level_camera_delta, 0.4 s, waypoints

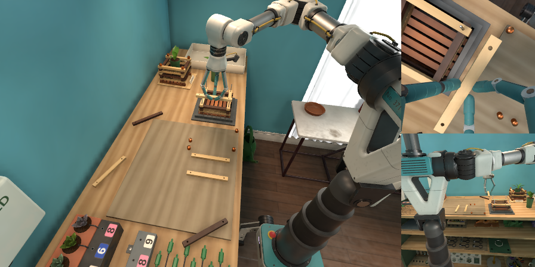R 75 556 776, 0 100 4, -17 4 -98, 16, tips 0 -18 199, 10 8 198, -10 8 199. Base. Camera 721, 2 71 70, 100 -3 0

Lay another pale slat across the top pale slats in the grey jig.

R519505534502500499485t500505499i498497499m502497499 B500500500
